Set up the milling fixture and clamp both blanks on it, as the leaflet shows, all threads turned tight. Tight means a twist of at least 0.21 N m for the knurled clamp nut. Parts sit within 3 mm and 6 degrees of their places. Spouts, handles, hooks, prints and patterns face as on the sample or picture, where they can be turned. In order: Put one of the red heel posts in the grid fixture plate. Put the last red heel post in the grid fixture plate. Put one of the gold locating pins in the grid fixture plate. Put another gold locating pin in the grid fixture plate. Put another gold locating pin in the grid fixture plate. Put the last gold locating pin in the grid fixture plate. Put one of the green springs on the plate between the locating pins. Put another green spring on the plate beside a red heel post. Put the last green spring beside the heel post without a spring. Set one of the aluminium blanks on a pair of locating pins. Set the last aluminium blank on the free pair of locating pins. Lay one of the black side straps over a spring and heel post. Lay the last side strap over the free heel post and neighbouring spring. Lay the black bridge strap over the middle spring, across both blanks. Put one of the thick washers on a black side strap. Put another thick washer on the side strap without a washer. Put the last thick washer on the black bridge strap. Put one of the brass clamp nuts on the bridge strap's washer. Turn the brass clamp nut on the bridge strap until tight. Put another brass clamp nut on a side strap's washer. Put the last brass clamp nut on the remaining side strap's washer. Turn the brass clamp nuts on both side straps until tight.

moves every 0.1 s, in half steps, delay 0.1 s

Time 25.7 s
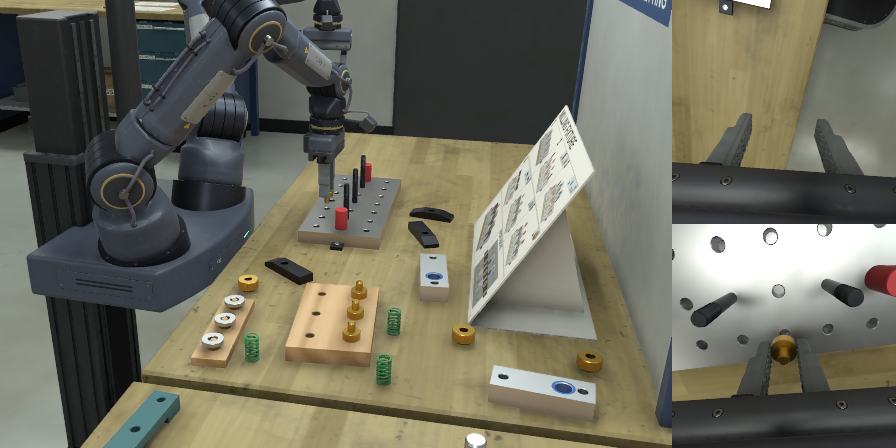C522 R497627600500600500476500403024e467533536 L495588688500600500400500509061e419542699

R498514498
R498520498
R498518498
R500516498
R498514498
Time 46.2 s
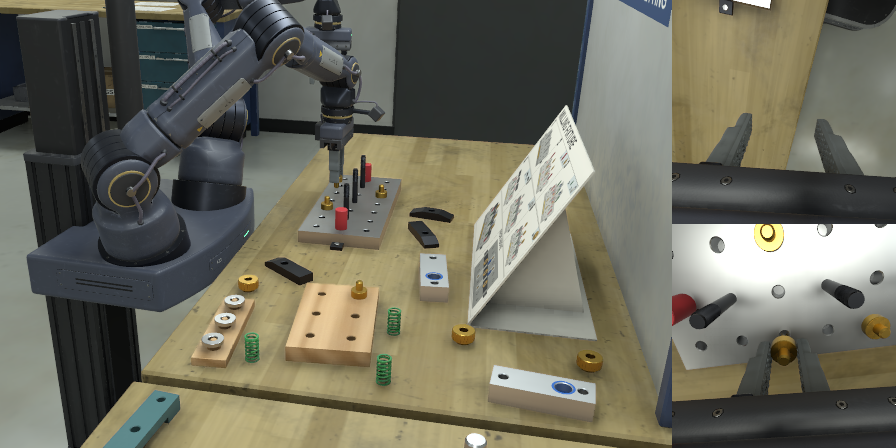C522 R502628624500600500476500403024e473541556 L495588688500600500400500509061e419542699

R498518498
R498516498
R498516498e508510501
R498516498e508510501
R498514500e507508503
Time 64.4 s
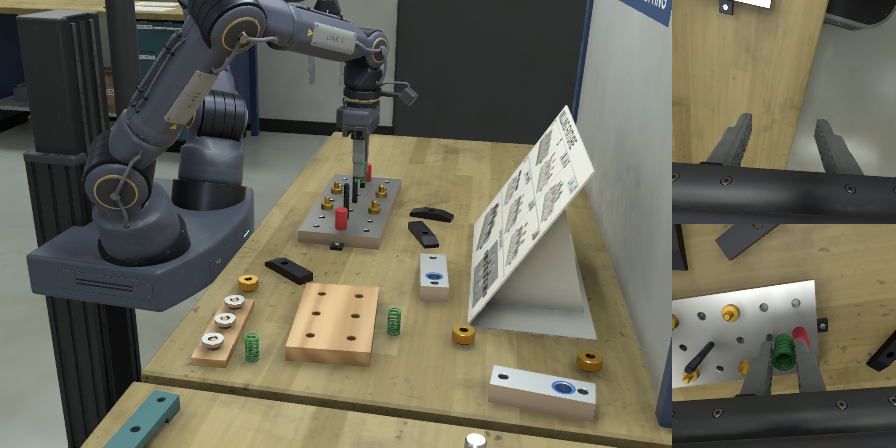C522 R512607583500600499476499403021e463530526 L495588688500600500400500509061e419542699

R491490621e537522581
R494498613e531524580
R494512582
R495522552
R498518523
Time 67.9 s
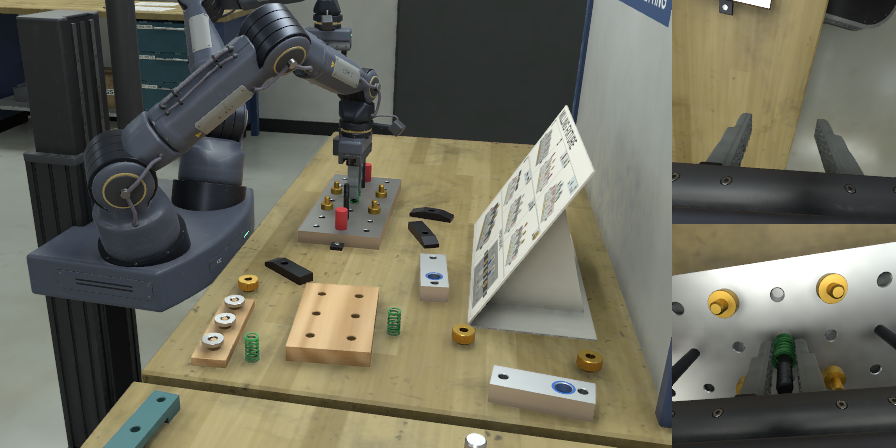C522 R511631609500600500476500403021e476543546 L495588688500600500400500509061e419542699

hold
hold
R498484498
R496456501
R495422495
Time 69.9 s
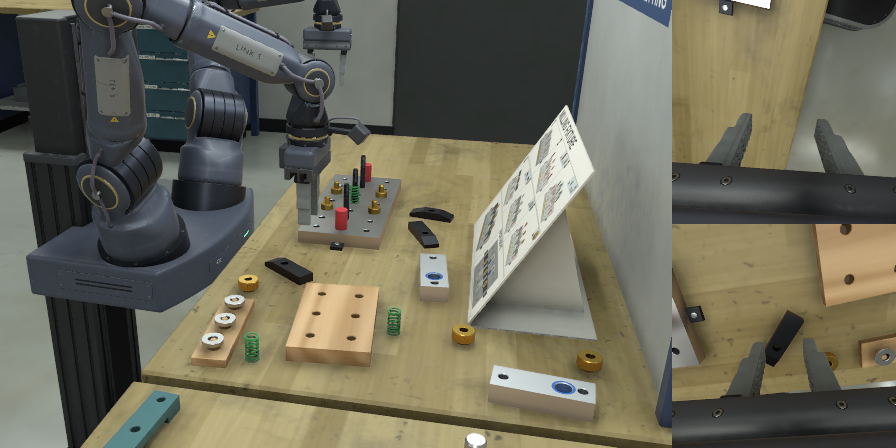C522 R488614523500600500476500403037e421520503 L495588687500600500400500509061e419542699

R464512370
R464512368
R464514366
R464514366
R466518370
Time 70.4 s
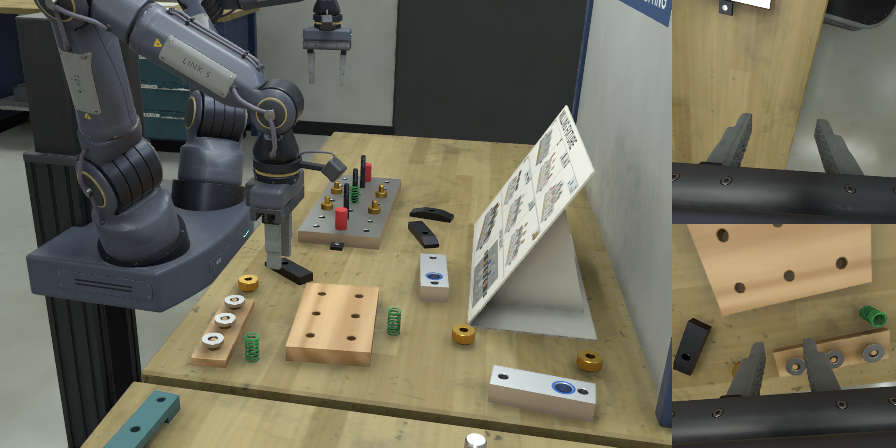C522 R479618489500600500476500403037e413519503 L495588687500600500400500509061e419542699

R468524380
R472532403
R482538434
R491532463e508514474
hold
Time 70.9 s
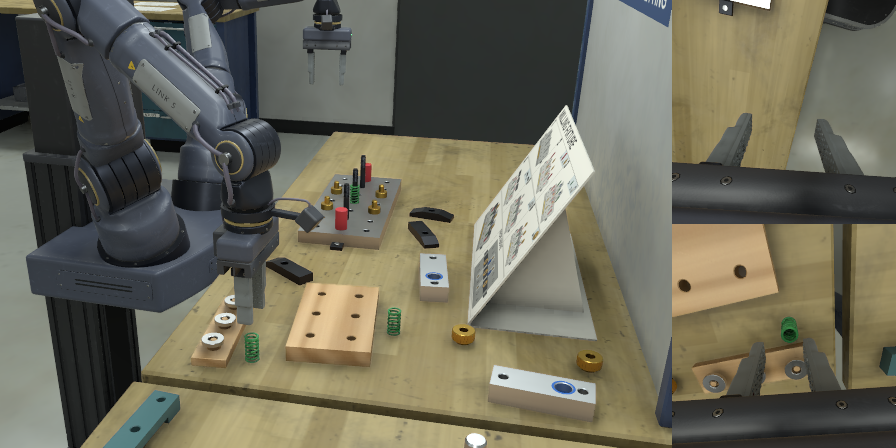C522 R473626467500600500476500403037e416523496 L495588687500600500400500509061e419542699

R498502498
hold
hold
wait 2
R500500502
hold
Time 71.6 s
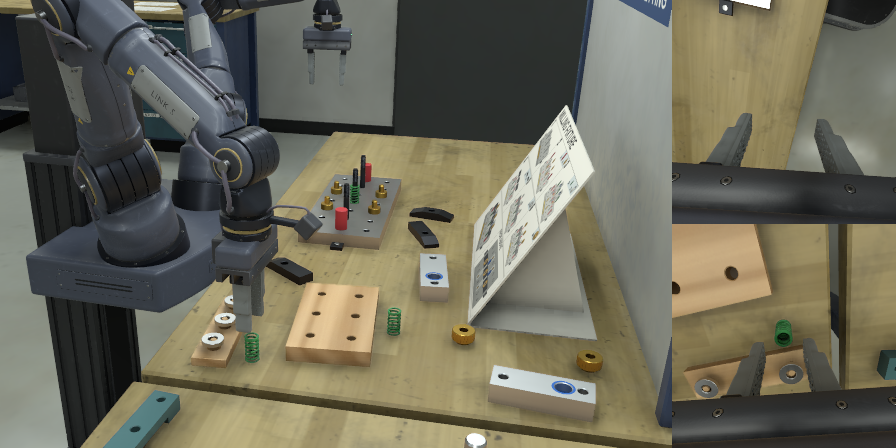C522 R473626467500600500476500403037e416523496 L495588687500600500400500509061e419542699

hold
hold
R498524500
R498548500
R498554500
R498540500500500500478
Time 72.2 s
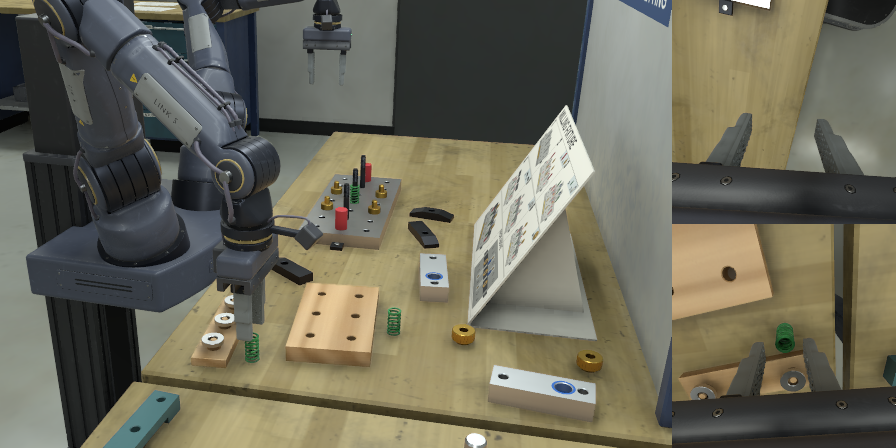C522 R473633467500600500476500403037e419525492 L495588687500600500400500509061e419542699

R498524500
R500510500
R500502500
hold
hold
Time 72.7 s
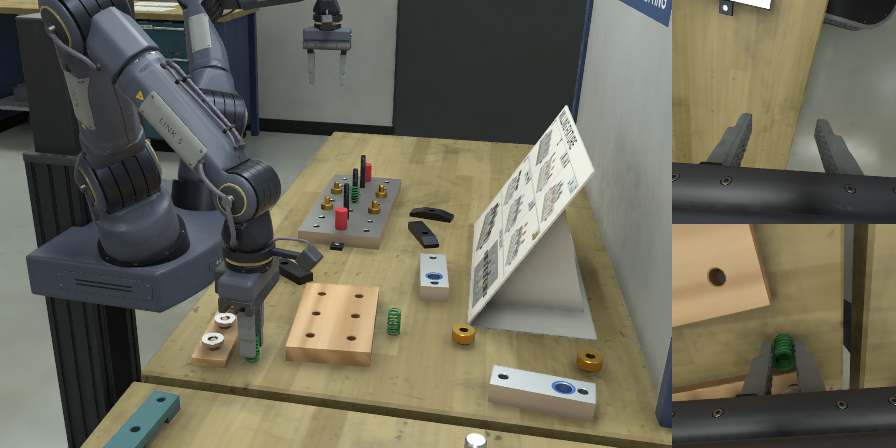C522 R473637467499600500476500403020e420527491 L495588687500600500400500509061e419542699

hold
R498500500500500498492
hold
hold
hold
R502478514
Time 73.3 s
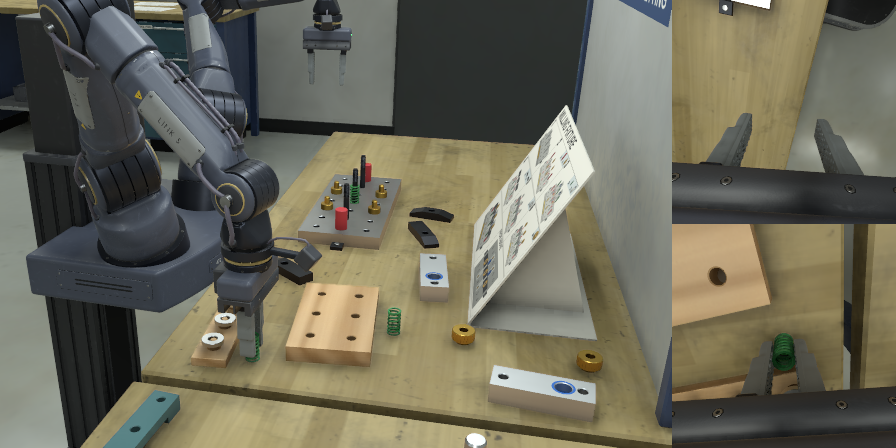C522 R473637467500600500476500403019e420526491 L495588687500600500400500509061e419542699

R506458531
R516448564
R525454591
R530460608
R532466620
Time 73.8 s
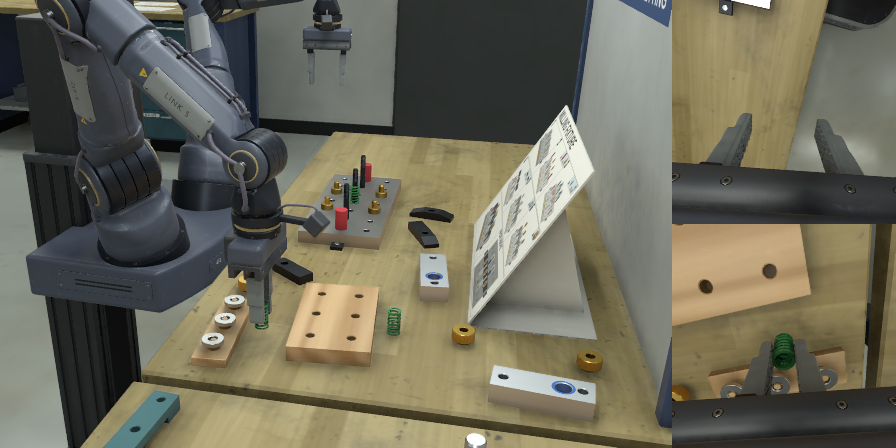C522 R477627482500600499476499403020e416521499 L495588687500600500400500509061e419542699

R532470620
R534472620
R534472622
R534472620
R534472622
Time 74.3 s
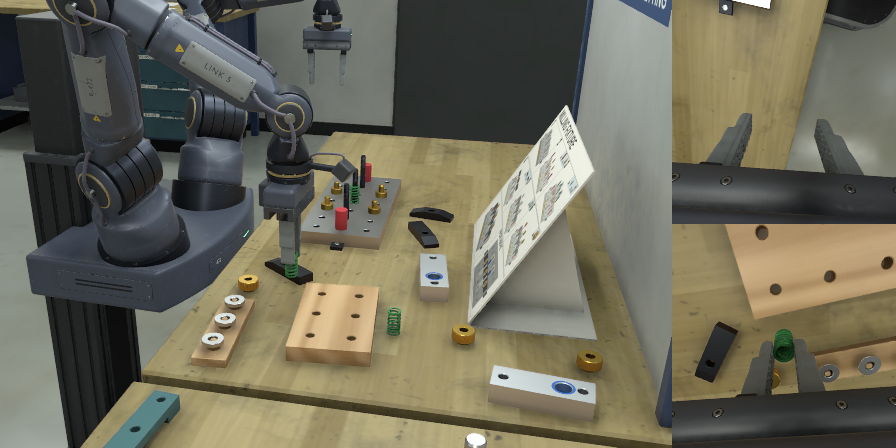C522 R486620514500600499476499403019e421520502 L495588687500600500400500509061e419542699

R532472620
R532472620e563510509
R533472618
R533474618
R534472620
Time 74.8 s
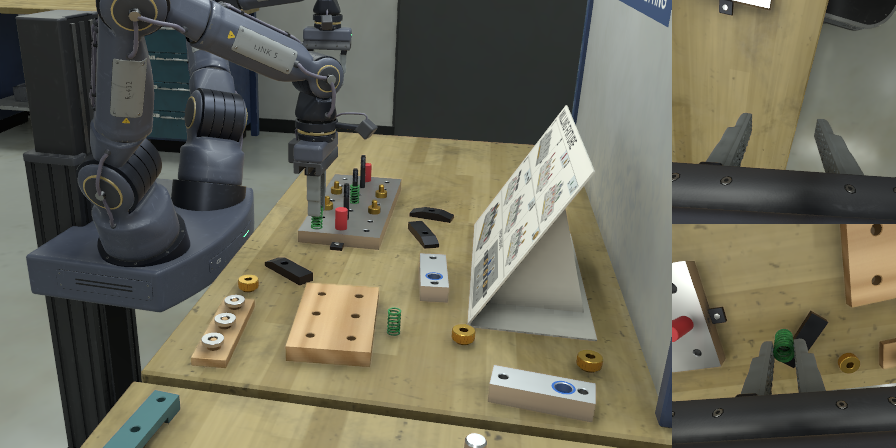C522 R495612545500600499476499403019e438522507 L495588687500600500400500509061e419542699

R532472620
R532474620
R530484612
R526494601
R519508574502500500500
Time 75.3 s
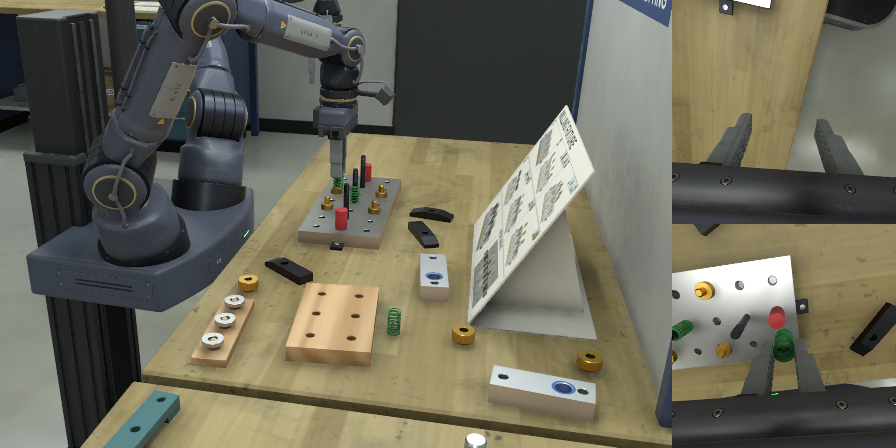C522 R504607576500600499476499403019e456526522 L495588688500600500400500509061e419542699

R512518547e536520528
R506516519
hold
hold
hold
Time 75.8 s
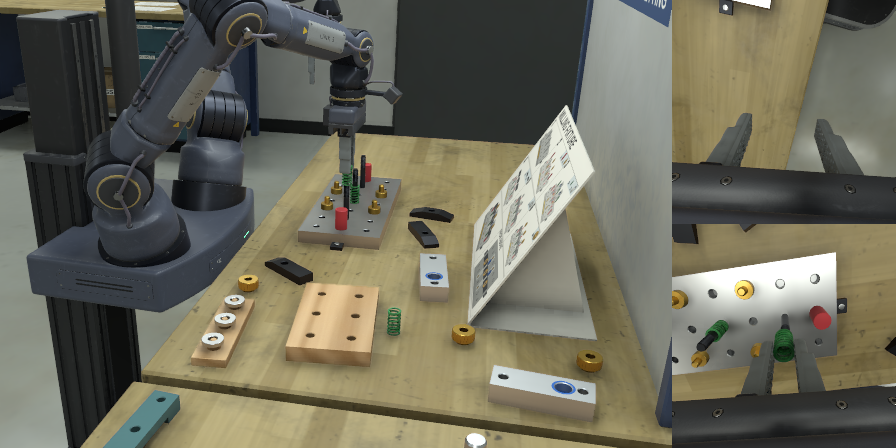C522 R507610585500600500476500403019e461529526 L495588688500600500400500509061e419542699

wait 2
R498496498500500498500
R498494498499500494500
R496500499
R496510499
R498524498
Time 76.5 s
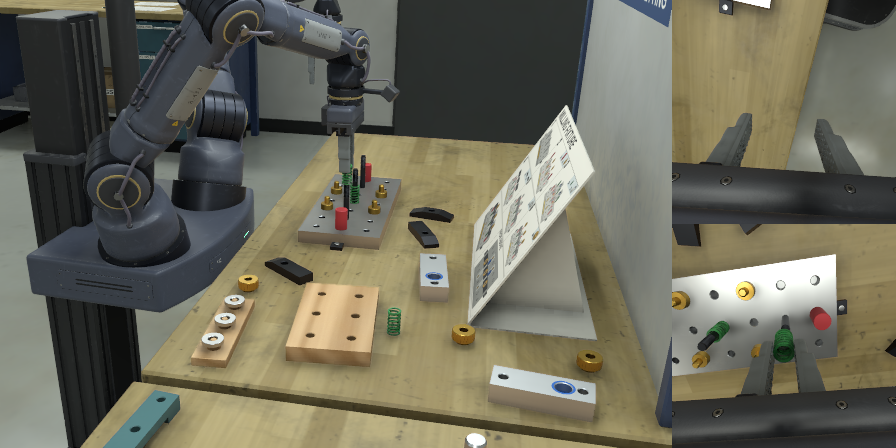C522 R506610585503600499476500403019e460528526 L495588688500600500400500509061e419542699

R498534500
R498536500
R498536500
R498536500
R498536500
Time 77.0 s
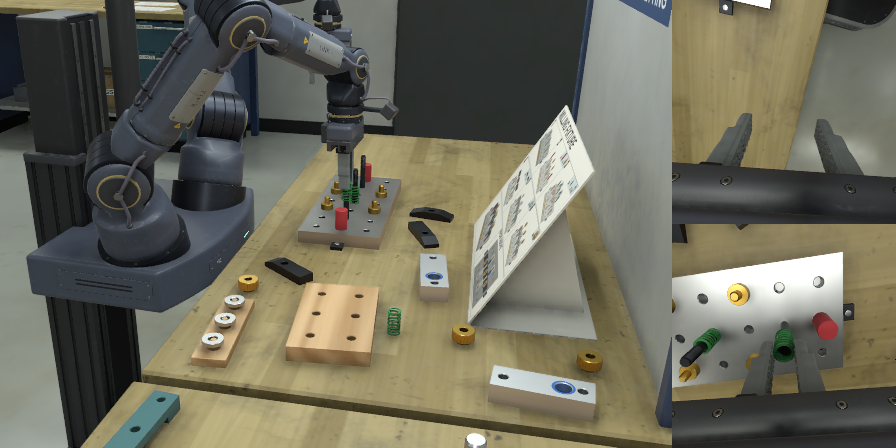C522 R506619585502600499476500403019e463531527 L495588688500600500400500509061e419542699

R498536500
R498534500
R498526500
R498518500
R498508500
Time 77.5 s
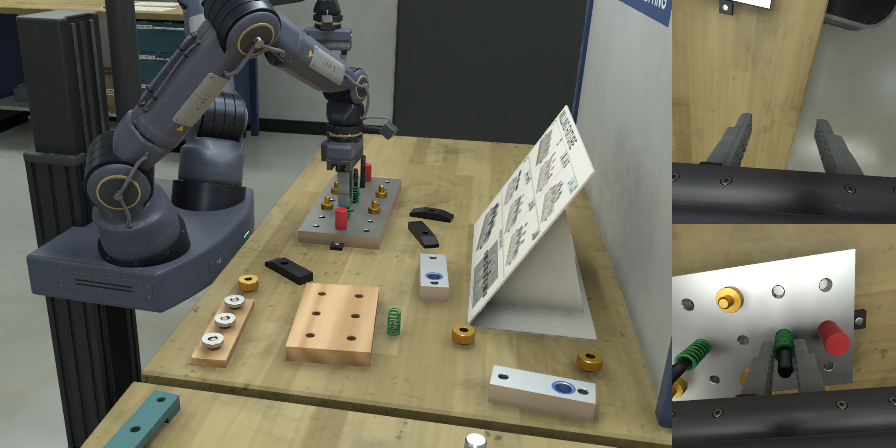C522 R506627585502600499476500403019e466533528 L495588688500600500400500509061e419542699

hold
hold
R498500500500500500510
R498500500500500500507
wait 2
R498492498
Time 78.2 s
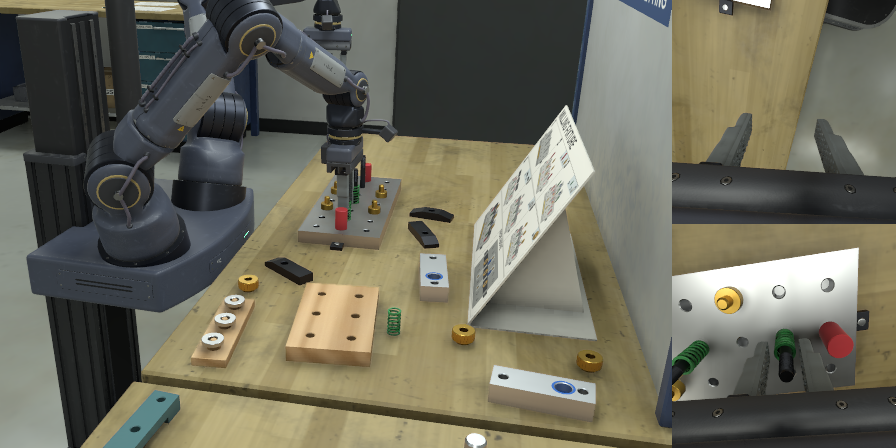C522 R506628585502600499476499403026e466533528 L495588688500600500400500509061e419542699

R498470498
R497444496
R501418484e471480477
R505406462500498500510
R512428423500496500500
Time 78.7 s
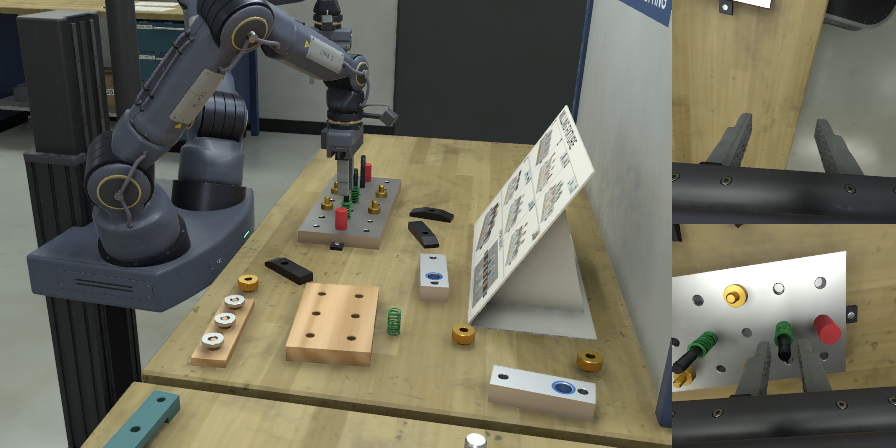C522 R507615583502600499476500403026e460529524 L495588688500600500400500509061e419542699

R517466391500494502500
R520494372500494502500
R521508368500494502500
R519516371500494500500
R520520372500494500500e478510447
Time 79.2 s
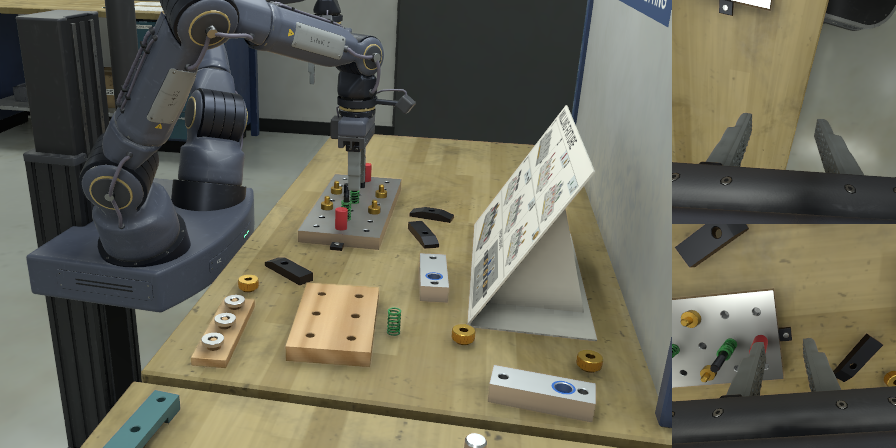C522 R512610554501600500481500402036e450527509 L495588688500600500400500509061e419542699

R521520370500494500500e483514448
R521518370500494500500e486516454
R521516370498494500500
R521518370498494500500
R520520372500494500500
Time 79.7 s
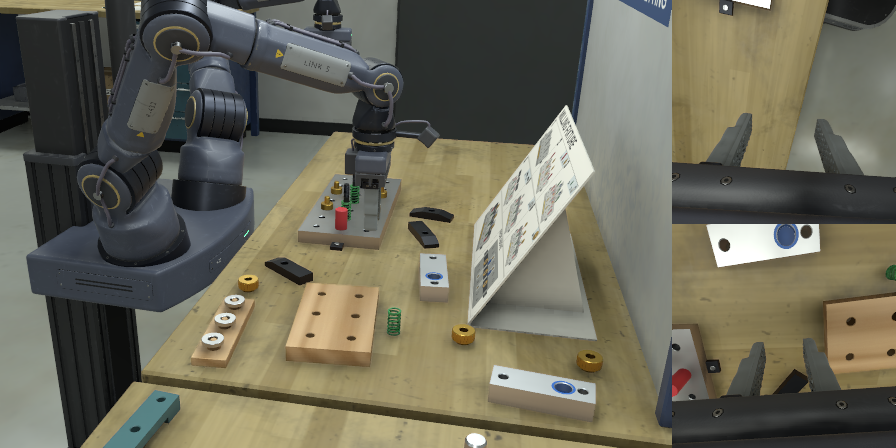C522 R518615520501600500487500401036e447532497 L495588687500600500400500509061e419542699

R520522374500494500500
R518526385500494500500
R516532396498494500500
R511536427498496500500
R506536454
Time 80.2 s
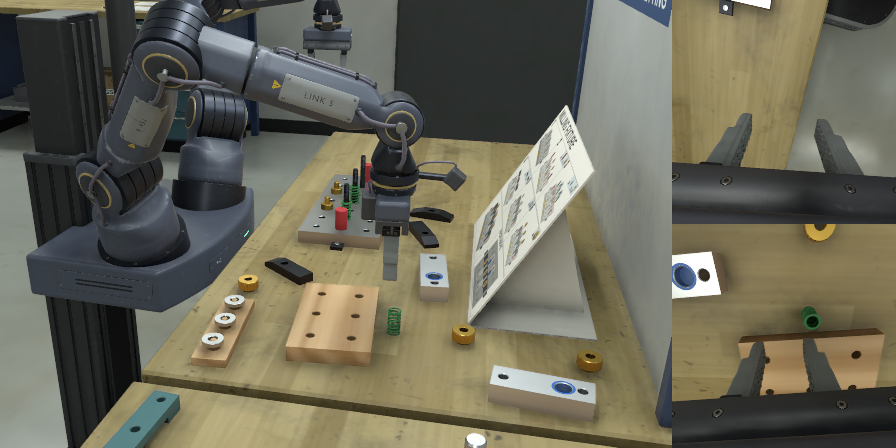C522 R523622491500600500492500400036e449539489 L495588687500600500400500509061e419542699

R502524477500498500500
hold
hold
hold
hold
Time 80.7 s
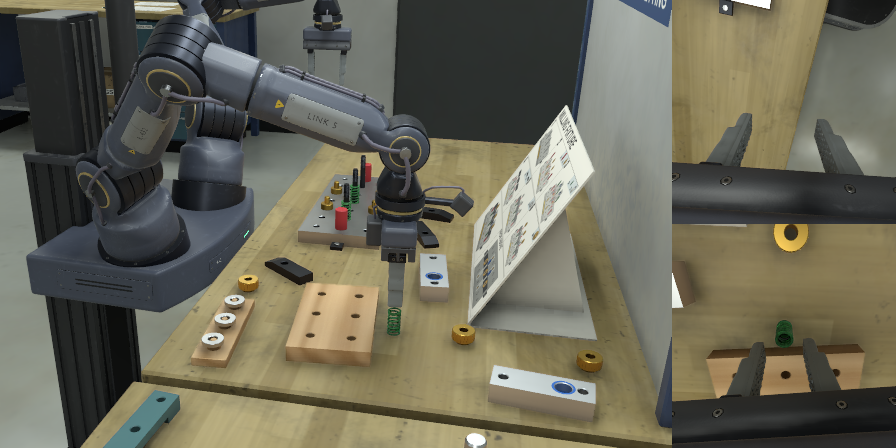C522 R524626486500600500493500400036e450541487 L495588687500600500400500509061e419542699

R498524500e504512491
R498548500e510522486
R498554500
R498542500500500500478
R498524500
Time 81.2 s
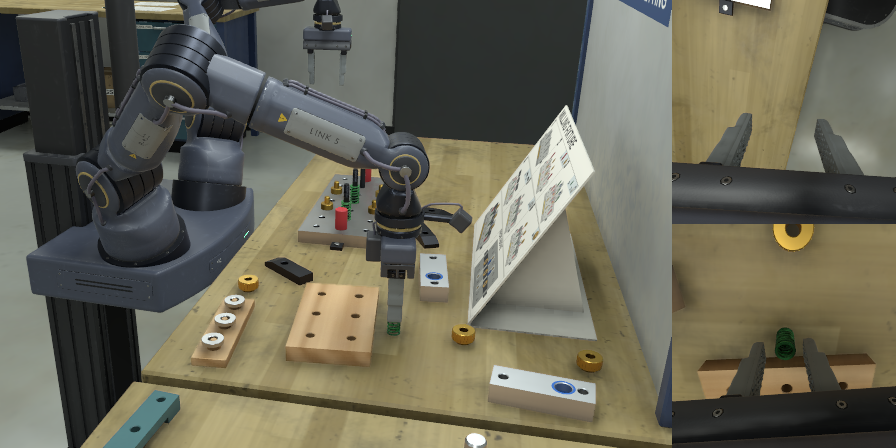C522 R524635487500600500493500400036e453545485 L495588687500600500400500509061e419542699

R498510498
hold
hold
hold
hold
R499472504500500500490
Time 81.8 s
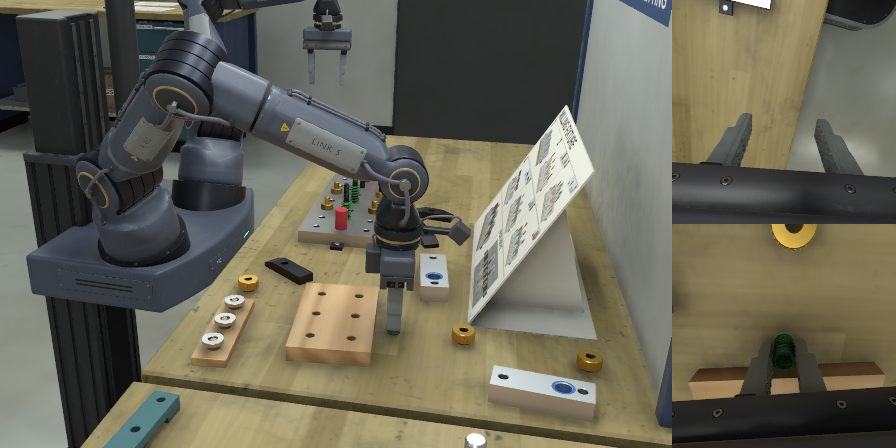C522 R524637486500600500493500400021e453546485 L495588687500600500400500509061e419542699

R498446513
R495424540500502500500
R492424570
R494438601500504500500
R493460617
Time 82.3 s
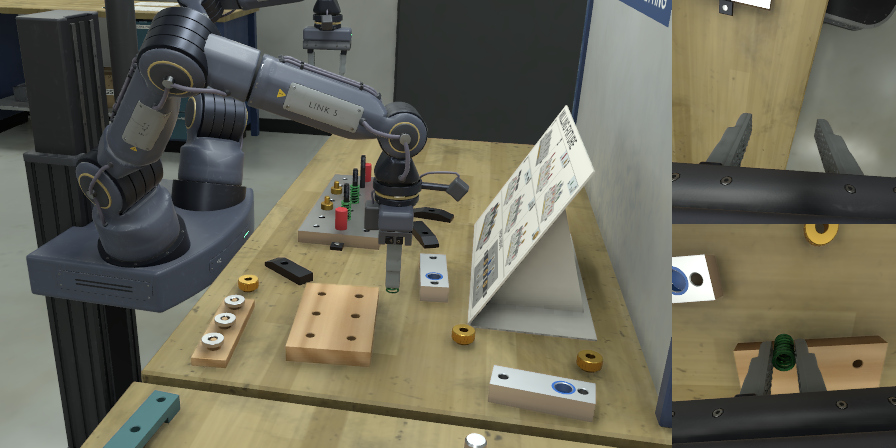C522 R523621500500600500491500400021e450537492 L495588687500600500400500509061e419542699

R492472625500504500500e510480535
R490480626500504500500
R490482628502504500500
R491482632502504500500
R491484630500504500500
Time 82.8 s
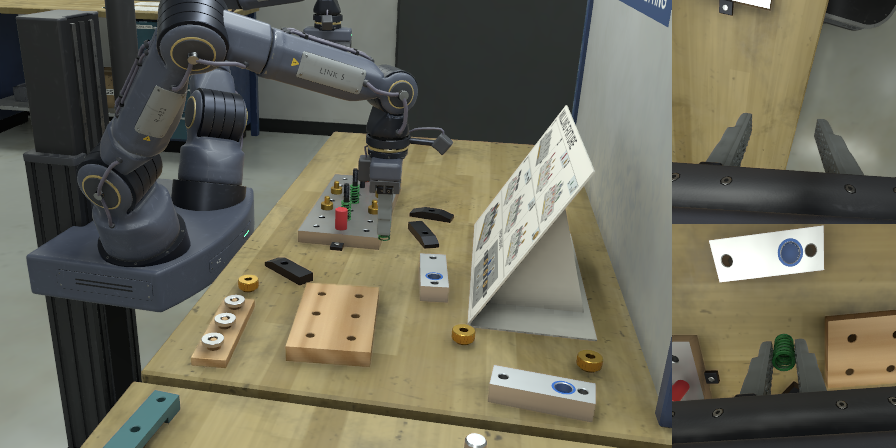C522 R521615534500600500488500401021e454532503 L495588687500600500400500509061e419542699

R490484628500504500500
R490484628502506500500
R492482625e537504556
R492484625500504500500e537508560
R492484625500504500500e537510569
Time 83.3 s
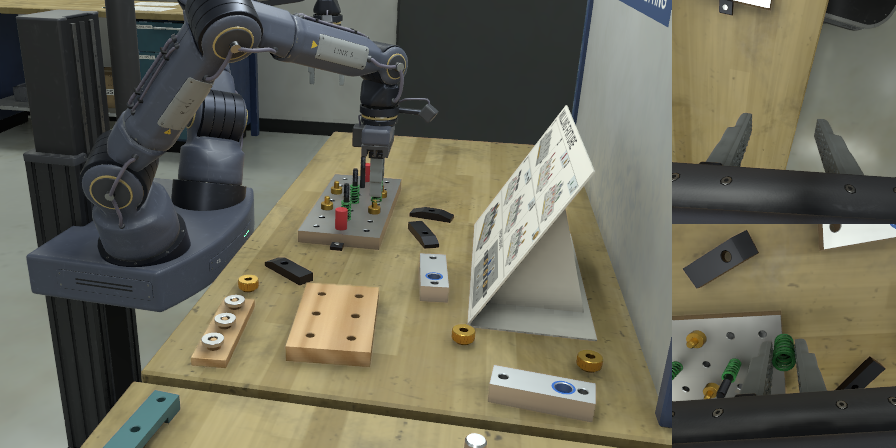C522 R520612567500600500483500401021e463532518 L495588688500600500400500509061e419542699

R489482632500504500500
R491482630502504500500
R490484626502504500500
R490484628502504498500
R491484630500504498500
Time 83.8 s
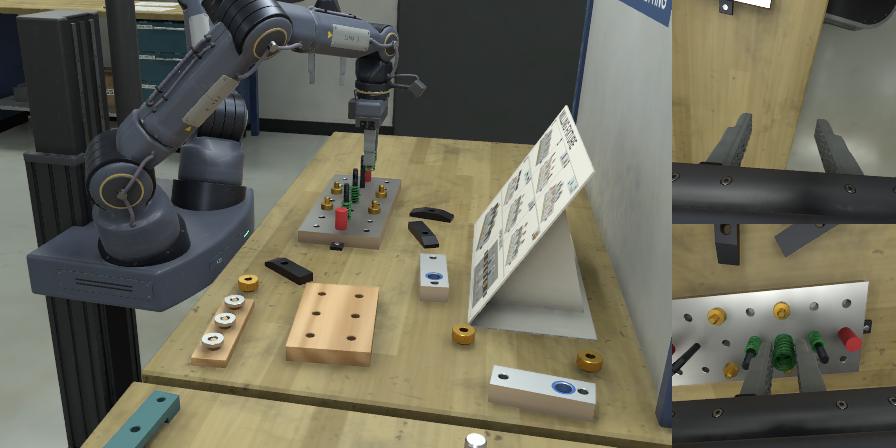C522 R518607602500600500480500402021e470536541 L495588688500600500400500509061e419542699

R492486625500504500500e518536600
R491494618502504500500
R492502605502504500500
R494514578
R495524550500502498500
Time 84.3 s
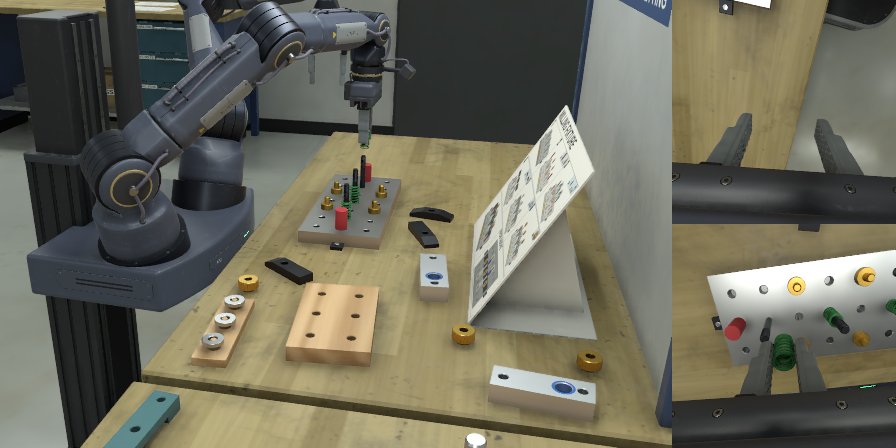C522 R516607630499600500476500403021e473545565 L495588688500600500400500509061e419542699

R498518521
R497506507
hold
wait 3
R497496496
hold
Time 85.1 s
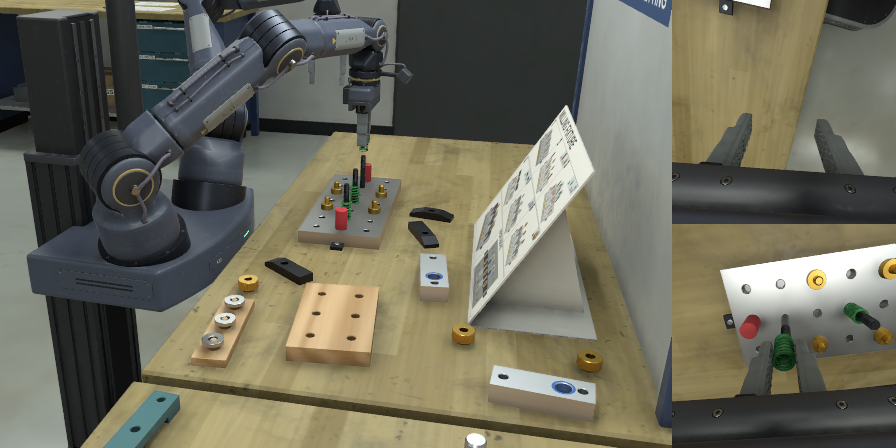C522 R516610634500600500476500403021e473547568 L495588688500600500400500509061e419542699

hold
hold
R497506496
R497514496
R498518498
R498520498
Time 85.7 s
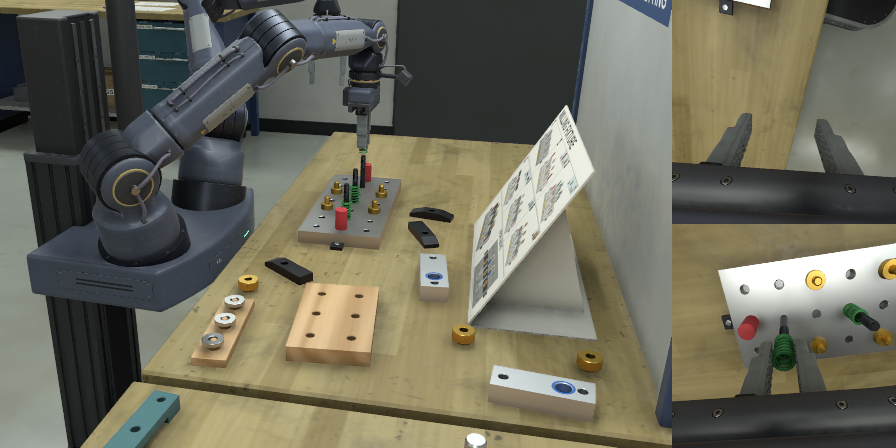C522 R516612633500600500476500403021e473547568 L495588688500600500400500509061e419542699

R498526498
R498530498
R498536498
R498536498
R498536498
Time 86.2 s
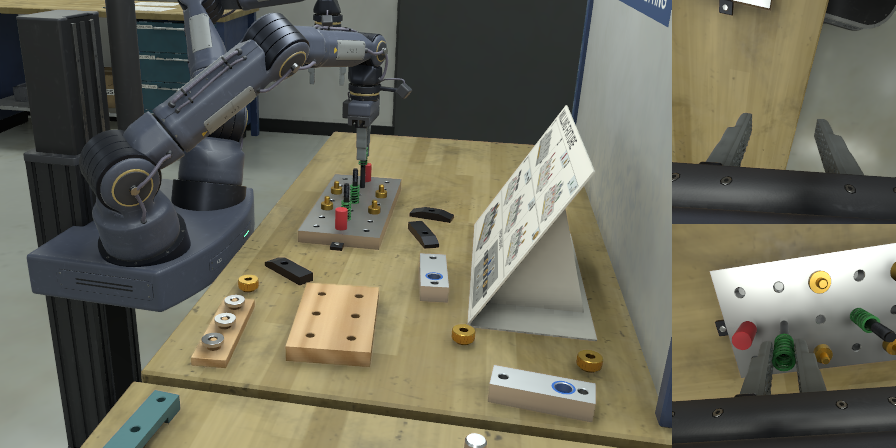C522 R516620633500600500476500403021e475549568 L495588688500600500400500509061e419542699

R498534498
R498536498
R498534498e512518500
R498526500
R498516498
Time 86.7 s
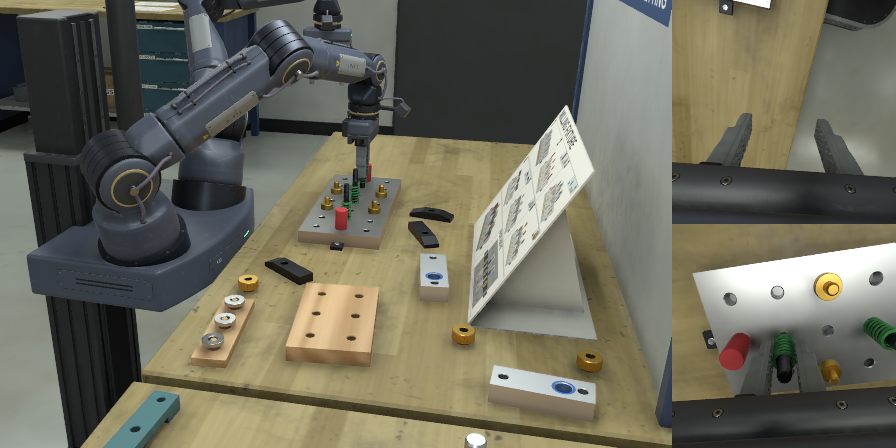C522 R516629633500600500476500403021e477553568 L495588688500600500400500509061e419542699

R498508498
R498502498
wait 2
R498498498500500500510
R498494498500500500506 L497498496
R498470500 L504502477
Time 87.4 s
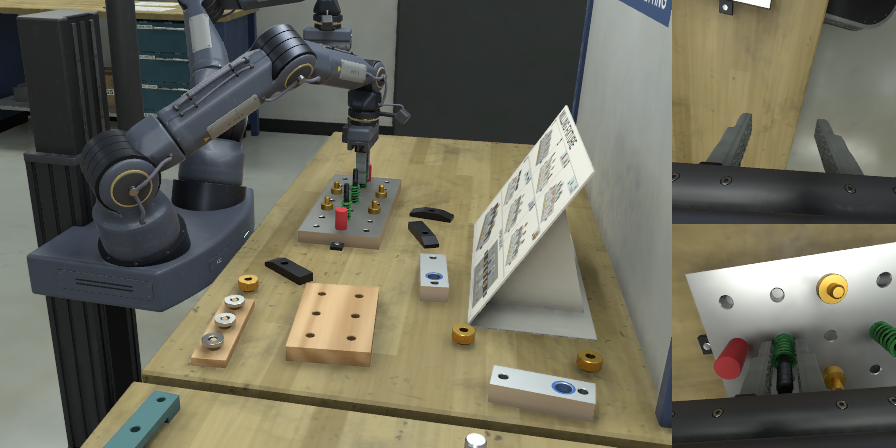C522 R516631633500600500476500403021e477553568 L495588688500600500400500509061e419542699

R498440498 L511508449
R498408490 L522516417
R504394475500500498535 L528520395
R513410439499500494500 L532522383e556454463
R525438400499502492500 L535524376e562448448
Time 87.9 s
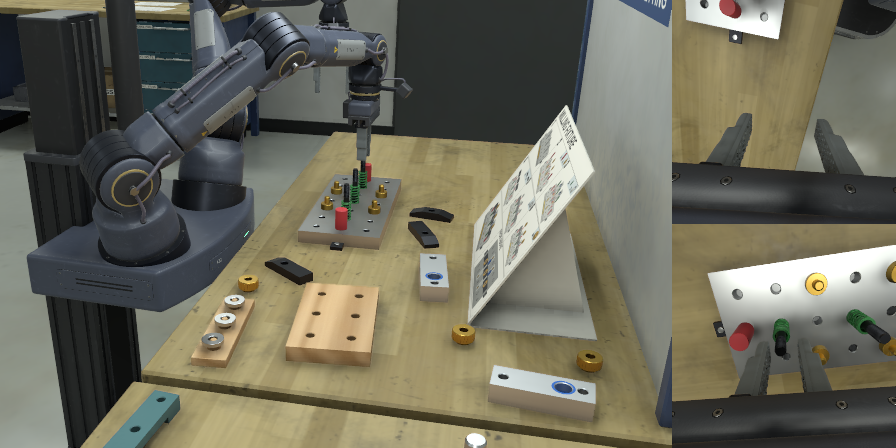C522 R517612630501600500476500403027e473544562 L501592669499600500400499509061e428533692

R531470377496502491500 L535524376e562440428
R532488370496502491500 L535524376e559434400
R531498368496500491500 L533522376
R531504368498502490500e484480409 L535524376
R533504366498502490500e480482412 L536524374
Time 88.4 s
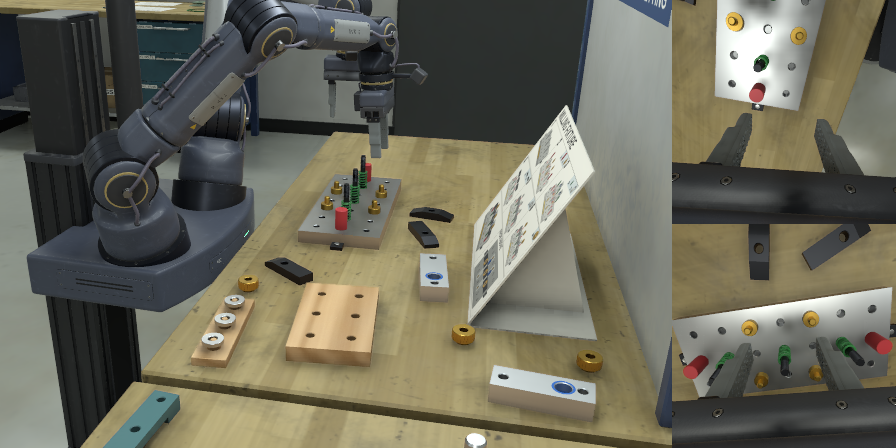C522 R526606598510599497475500403062e469534538 L510599637499600500400499509061e443516662

R532504370496502491500e478486423 L537524376
R530502373496500491500 L537524378
R530502373496500491500 L537524378
R532504370496502491500 L537524376
R534504372496502489500 L537524376
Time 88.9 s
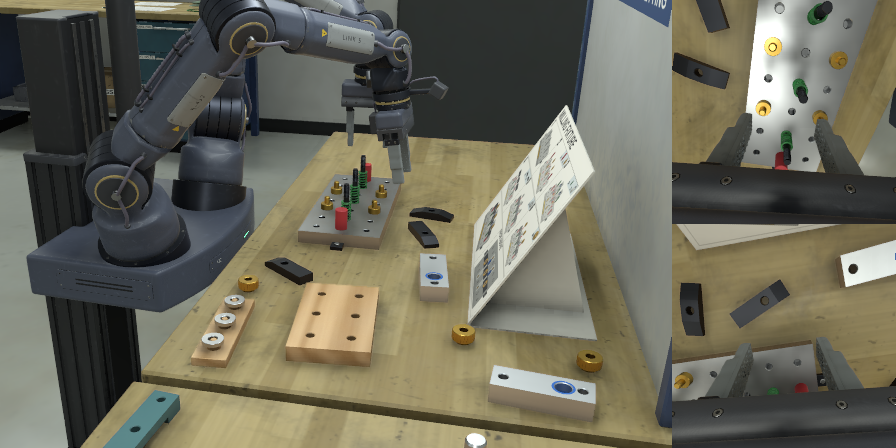C522 R534608563518598495474500404062e462531519 L520606605499600501400499509061e454514626

R534504372498502488500 L537524376
R532502372498502490500 L535524378e541540403
R531504368496502491500 L537524376e541548403
R532504370496502491500 L537524376e543554409
R532502372496500491500 L537524378e544560417
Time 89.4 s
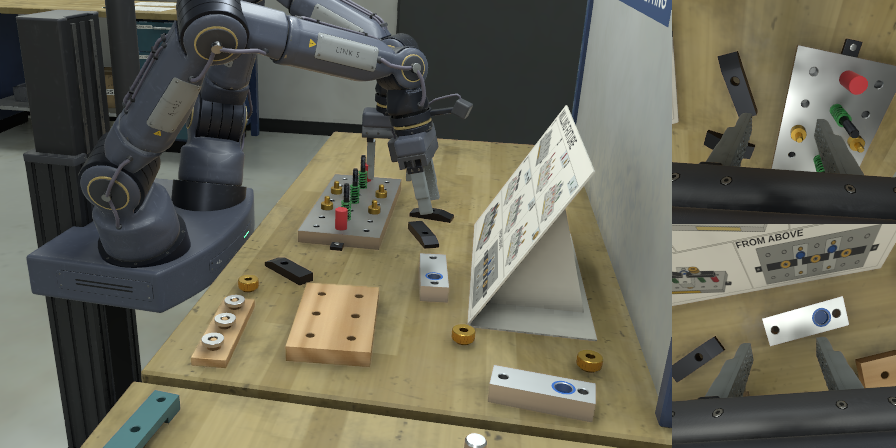C522 R543609529527596492472500404062e456532506 L529612572499600501400499509061e465525601

R533502370496502489500 L537526376e546570419
R532504372496502489500 L537526378
R532504372496502491500 L535528380
R532502374496502491500e506538454 L533532390
R533504370496502489500 L531538401
